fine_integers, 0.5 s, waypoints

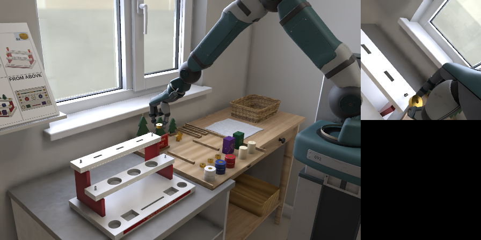R 180 -587 1016, 0 0 -100, 17 -98 0, 11, tips 15 28 124, 15 63 126, 6 45 63. Base. Camera 935 196 1439, -70 -63 -35, -68 73 3
18000,-58669,101603,-31249,-2735,-9,1097,1500,2795,12438,1543,6321,12557,623,4464,6252,0,0,0

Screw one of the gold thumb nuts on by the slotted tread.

19706,-60753,100899,-31282,-2799,-86,0,1611,3718,12236,1660,5439,12327,622,4467,6244,0,1,0
